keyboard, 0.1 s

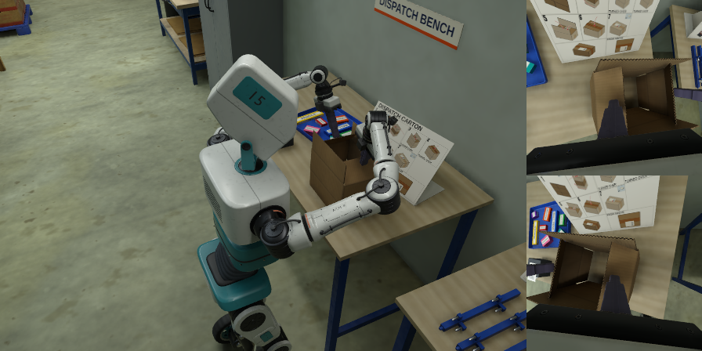R 347 944 1210, 2 93 37, 38 33 -86, 0. L 267 943 1393, 29 93 -23, 38 -33 -86, 0. Base. Camera 2074, -2 64 77, 100 3 0

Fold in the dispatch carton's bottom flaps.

R> a3 f9 w7 L> d3 f9 s7
